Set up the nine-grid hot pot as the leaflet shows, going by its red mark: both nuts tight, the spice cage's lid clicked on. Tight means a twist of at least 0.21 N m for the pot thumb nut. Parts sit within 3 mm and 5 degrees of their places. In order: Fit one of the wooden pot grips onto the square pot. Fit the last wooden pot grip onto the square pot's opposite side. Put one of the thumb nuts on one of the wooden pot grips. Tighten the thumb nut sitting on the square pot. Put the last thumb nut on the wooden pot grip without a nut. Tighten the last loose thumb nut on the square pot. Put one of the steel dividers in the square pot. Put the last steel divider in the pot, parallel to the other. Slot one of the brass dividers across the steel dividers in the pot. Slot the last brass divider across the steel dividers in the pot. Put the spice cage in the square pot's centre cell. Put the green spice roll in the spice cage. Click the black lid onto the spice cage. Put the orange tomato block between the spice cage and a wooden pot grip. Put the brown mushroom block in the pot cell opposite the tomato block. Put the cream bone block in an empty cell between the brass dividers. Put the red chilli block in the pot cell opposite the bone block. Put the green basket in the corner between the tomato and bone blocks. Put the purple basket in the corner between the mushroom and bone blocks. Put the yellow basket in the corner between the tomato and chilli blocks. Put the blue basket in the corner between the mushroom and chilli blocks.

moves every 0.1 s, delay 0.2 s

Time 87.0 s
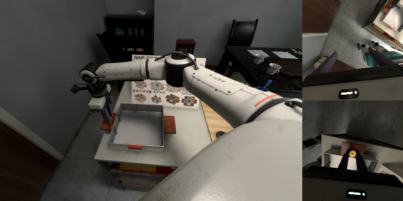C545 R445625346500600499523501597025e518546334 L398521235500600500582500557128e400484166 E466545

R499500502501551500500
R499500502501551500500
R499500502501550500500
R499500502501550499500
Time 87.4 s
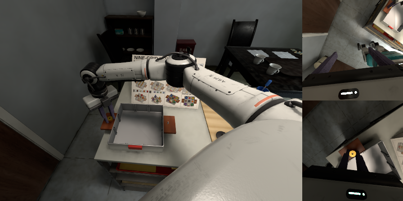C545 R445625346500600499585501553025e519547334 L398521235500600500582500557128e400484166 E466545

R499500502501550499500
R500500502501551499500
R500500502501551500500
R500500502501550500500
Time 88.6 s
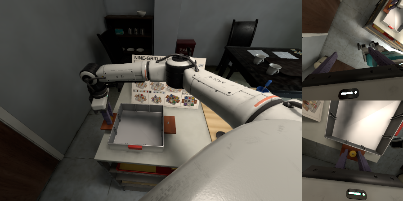C545 R445625346501600501512501401039e519548333 L398521235500600500582500557128e400484166 E466545

R500500500500477500500
R500500500500456500500
R500500500499447500500
R500500500499446500500
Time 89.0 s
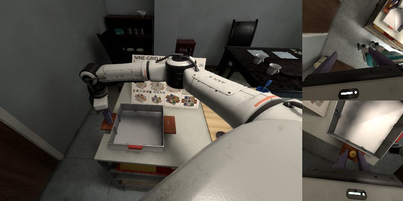C545 R445625346500600501545501411036e519548334 L398521235500600500582500557128e400484166 E466545

R500500500500446500500
R500500499500446500500
R500500500500446500500
R500500500500447500500
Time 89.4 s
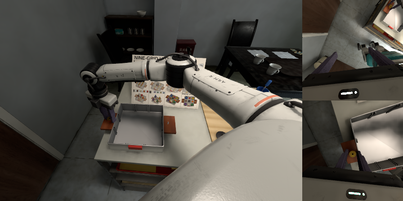C545 R445625346500600500597500474036e519547334 L398521235500600500582500557128e400484166 E466545

R500500500500447500500
R499500500500446500500
R499500500499446500500
R500500500499446500500
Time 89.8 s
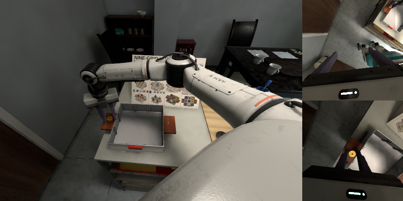C545 R445625346500600500590500544036e519547334 L398521235500600500582500557128e400484166 E466545

R500500500500446501500
R500500500500446501500
R500500500500446500500
R500500500499446500500
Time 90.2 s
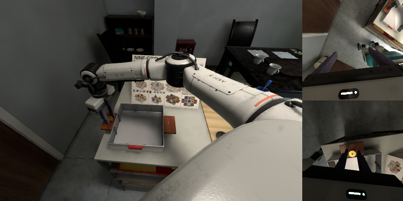C545 R445625346500600499517501599036e519546334 L398521235500600500582500557128e400484166 E466545

R500500500499446500500
R500500500500446500500
R500500500500446500500
R500500500500447500500
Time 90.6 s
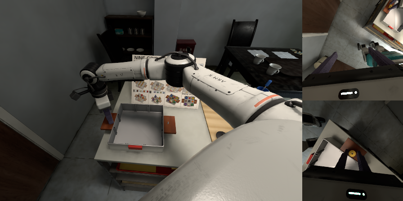C545 R445625346501600499438501578036e518546333 L398521235500600500582500557128e400484166 E466545

R500500500500447500500
R500500500500446500500
R500500500500446500500
R500500500500446500500
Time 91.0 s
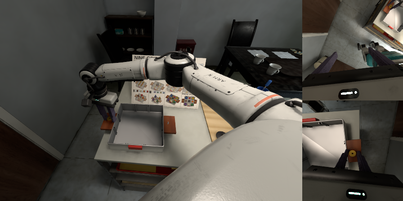C545 R445625346501600500400501507036e518546333 L398521235500600500582500557128e400484166 E466545

R500500500500446499500
R500500500499446499500
R500500500499446500500
R500500501500450500500
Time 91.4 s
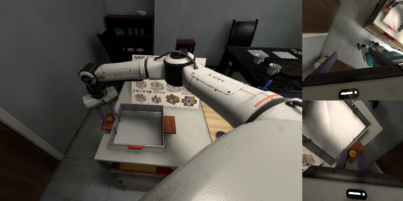C545 R445625346502600500428501431036e517545333 L398521235500600500582500557128e400484166 E466545

R500500501500470500500
R500500500500490500500
hold
R500500500500500500481
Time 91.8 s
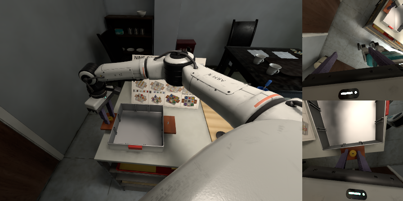C545 R445625346501600500468501405036e518545333 L398521235500600500582500557128e400484166 E466545

hold
hold
hold
hold
hold
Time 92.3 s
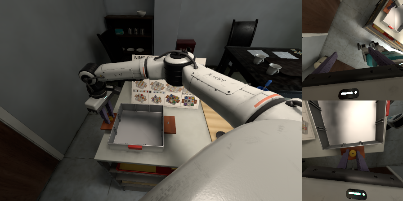C545 R445625346501600500469501405027e518545333 L398521235500600500582500557128e400484166 E466545

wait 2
R500500501501524500500
R500500501501547500500
R500500501501553500500
R500500501501553500500
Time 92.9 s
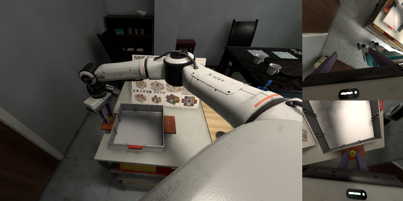C545 R445625346501600500437501422027e517545333 L398521235500600500582500557128e400484166 E466545

R500500500501554500500
R500500500501554500500
R499500500501554499500
R499500500501554499500
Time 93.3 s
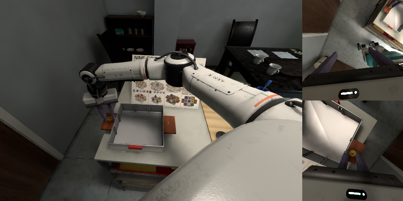C545 R445625346501600500400501494027e518546334 L398521235500600500582500557128e400484166 E466545

R499500500501554500500
R499500500501554500500
R499500500501554500500
R498500501501554500500e498496500
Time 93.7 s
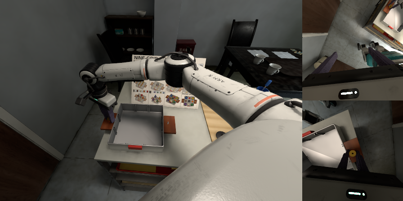C545 R445625346501600500422501562027e518546333 L398521235500600500582500557128e400484166 E466545

R498500501501554500500
R498500501501554500500
R498500501501554500500
R498500501501554500500
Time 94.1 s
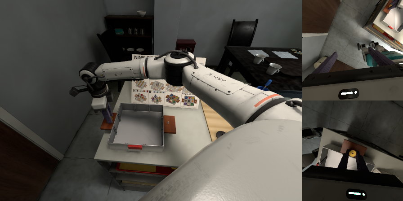C545 R445624346501600499504501600027e518545334 L398521235500600500582500557128e400484166 E466545

R498500502502554500500
R498500502502553500500
R498500502502553500500
R498500502502554500500
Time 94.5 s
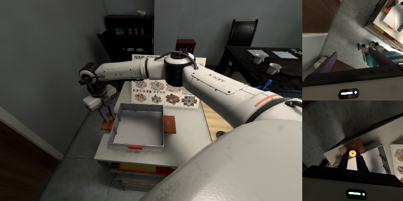C545 R445624346501600499576500565027e518546334 L398521235500600500582500557128e400484167 E466545

R499500502502554500500
R499500502502554500500
R499500502502554499500
R499500502502554499500
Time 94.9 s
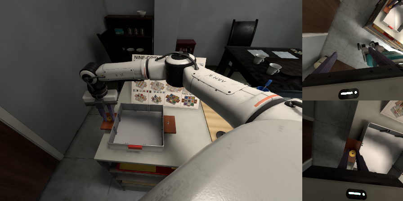C545 R445625346500600499599500487027e518546334 L398521235500600500582500557128e400484167 E466545

R499500502501554499500
R500500502501554500500
R500500502501554500500
R500500502501550500514
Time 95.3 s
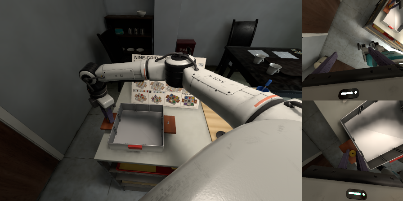C545 R445625346501600500557500418027e518547334 L398521235500600500582500557128e401484166 E466545

R500500502501531500509
R500500502501511499500
hold
hold
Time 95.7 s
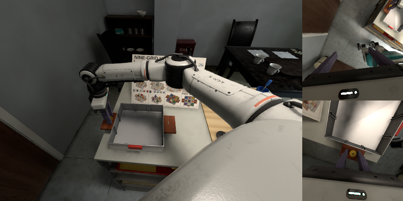C545 R445625346501600500511500401041e518547333 L398521235500600500582500557128e400484166 E466545

hold
R500500499500496500500
R500500500500476500500
R500500500500456500500
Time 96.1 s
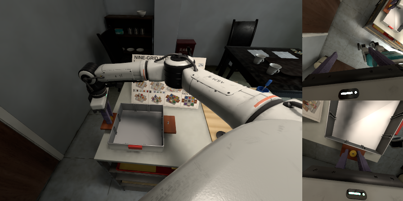C545 R445625346501600501514500401036e518547333 L398521235500600500582500557128e401484166 E466545

R500500500499448500500
R500500500499446500500
R500500500499446500500
R500500500500446500500
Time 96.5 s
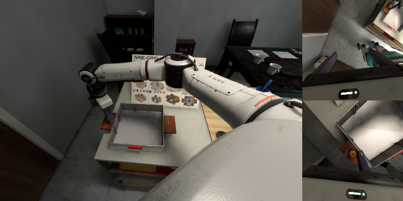C545 R445625346501600500578499437036e518547333 L398521235500600500582500557128e401484166 E466545

R500500500500446500500
R500500500499446500500
R500500500499446500500
R500500500500446500500
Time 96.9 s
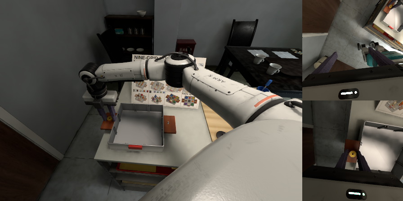C545 R445625346501600500599499515036e518546333 L398521235500600500582500557128e401484166 E466545

R500500500500447500500
R500500500499447500500
R500500500499446500500
R500500500499446500500
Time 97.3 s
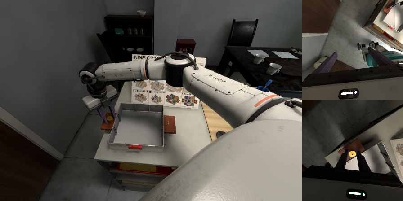C545 R445625346501600500556500583036e518546333 L398521235500600500582500557128e401484166 E466545

R500500500500446500500
R500500500500446500500
R500500500499446500500
R500500500499446499500
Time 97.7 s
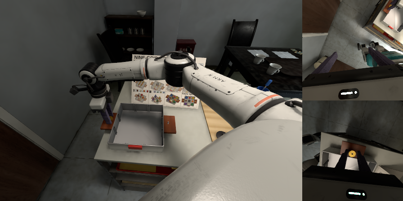C545 R445625346501600500475500597036e518546334 L398521235500600500582500557128e401484166 E466545

R500500500500446500500
R500500500499447500500
R500500500499447500500
R500500500500446500500
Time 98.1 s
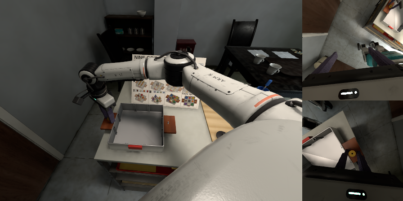C545 R445625346501600500412501547036e518545333 L398521235500600500582500557128e401484166 E466545

R500500500500446500500
R500500500500446499500
R500500500500446499500
R500500500499446500500
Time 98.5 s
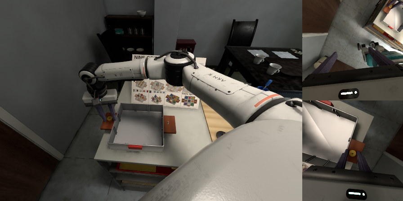C545 R445625346501600501406501466036e517545333 L398521235500600500582500557128e401484166 E466545

R500500500499446500500
R500500500500450500500
R500500500500469500500
hold
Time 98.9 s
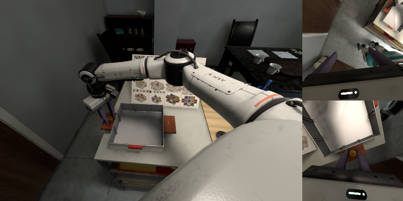C545 R445625346501600500452501412036e518545333 L398521235500600500582500557128e401484166 E466545

hold
R500500500500500500481
hold
hold
hold
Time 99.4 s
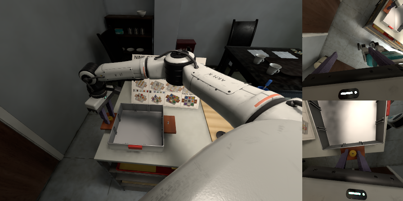C545 R445625346501600501469501405036e518545334 L398521235500600500582500557128e401484166 E466545

hold
R500500501
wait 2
R500500501500524500500
R500500501500547500500
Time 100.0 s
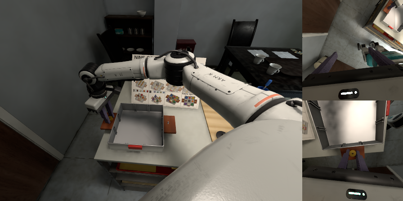C545 R445625346501600500469501405026e518545334 L398521235500600500582500557128e401484166 E466545

R500500501500553500500
R500500501501554500500
R500500501501554500500
R500500500500554500500
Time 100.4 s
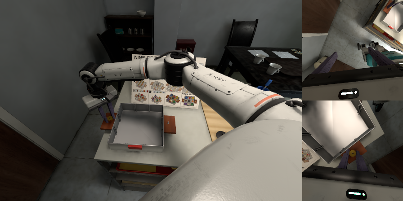C545 R445625346501600500411501454026e518545334 L398521235500600500582500557128e401484166 E466545

R500500500500554500500
R500500500501554500500
R500500500501554500500e499498500
R499500500500553500500
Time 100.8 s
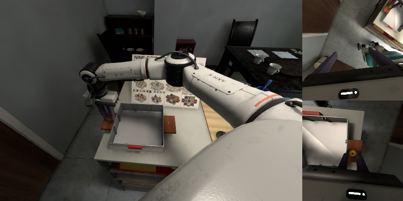C545 R445625346501600500406501535026e518546334 L398521235500600500582500557128e400484166 E466545

R499500500500553501500
R499500500501554501500
R499500501501554500500
R499500501501554500500
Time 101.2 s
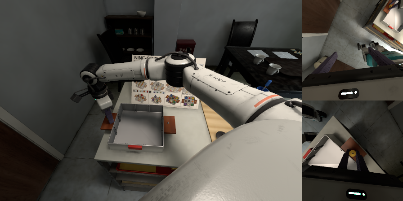C545 R446625346501600500462501593026e518546334 L398521235500600500582500557128e400484166 E466545

R499500501501554501500
R499500501501554501500
R499500501501554500500
R499500501501554500500
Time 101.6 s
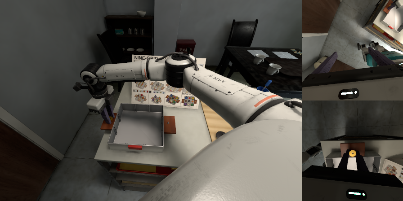C545 R446625346500600499543500590026e519547334 L398521235500600500582500557128e400484166 E466545

R499500502502554500500
R499500502502554500500
R499500502501554500500
R499500502501554500500
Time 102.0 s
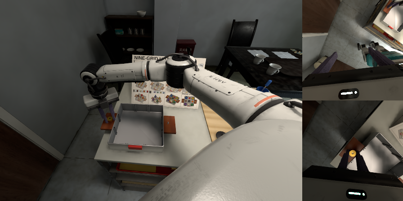C545 R445625346500600500596500528026e519548334 L398521235500600500582500557128e400484166 E466545

R500500502501554500500
R500500502501554500500e498498500
R500500502501554500500
R500500502501554500500
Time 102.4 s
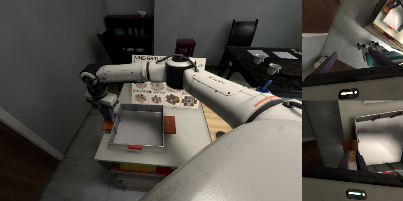C545 R445625346500600500585500448026e519548334 L398521235500600500582500557128e400484166 E466545

R500500502501554500500
R500500502501550500515
R500500502501530499510
R500500501501510499500
